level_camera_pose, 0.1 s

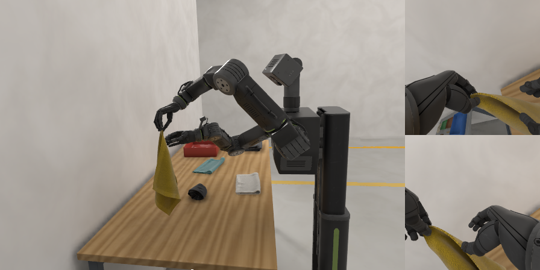R -157 300 1258, -66 14 -73, -74 0 67, 32, tips 13 17 104, 18 62 106, 3 62 105, -11 62 102, -23 64 92. L -179 236 1194, -19 93 -31, 96 25 16, 0, tips 15 -36 103, 17 -50 106, 3 -47 104, -10 -43 102, -23 -44 92. Base. Camera 676, -1 22 98, 100 6 0
R461575564434514427426500567032t500500500i500500500m500500500r500500500l500500500 L455559548481593469596525516000t500500500i500500500m500500500r500500500l500500500 B500500500

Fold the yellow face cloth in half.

Lt499491496i500509497m500502499
